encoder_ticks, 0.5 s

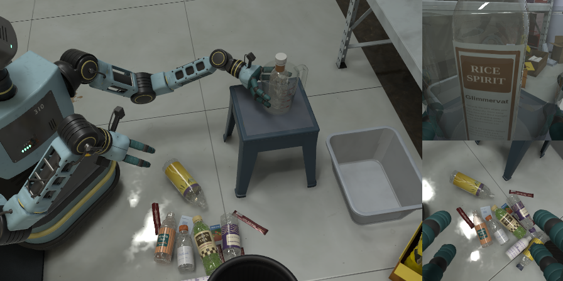R joints 89 8 -46 82 90 -101 63, 459 70 536, 4 54 -84, 98 14 14, 75, tips 19 -46 131, 19 45 132, -19 46 131, -19 -45 131. L joints 11 36 39 84 76 -47 41, 570 604 381, 100 2 -9, 2 -100 0, 112, tips 18 67 128, 19 -64 131, -19 -59 132, -19 60 132. Torso joints 16. Camera 1076 -372 1477, -40 48 -78, 80 59 -4
3061,2138,1520,2977,3068,904,2768,75,19,-46,131,19,45,132,-19,46,131,-19,-45,131,2177,2453,2490,3000,2918,1509,2515,112,18,67,128,19,-64,131,-19,-59,132,-19,60,132,16

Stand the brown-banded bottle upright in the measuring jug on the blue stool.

3060,2138,1521,2977,3068,904,2769,75,19,-46,131,19,45,132,-19,46,131,-19,-46,131,2180,2453,2487,2986,2917,1514,2504,101,18,61,130,19,-49,134,-19,-43,132,-19,45,133,16
